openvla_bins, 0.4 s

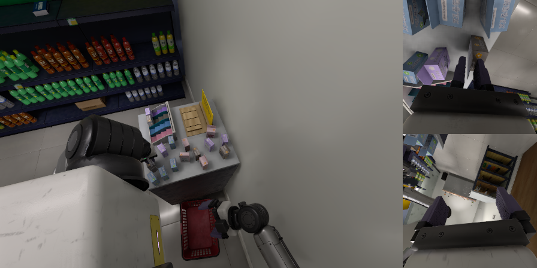R 29 309 575, -74 34 58, 41 91 -1, 94. L -273 133 837, 0 49 87, -91 36 -21, 19. Base. Head 74 60. Camera 894, 0 -50 -87

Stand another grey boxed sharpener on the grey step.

128 128 128 128 128 128 255 128 131 133 128 128 128 35 128 128 128 128 128
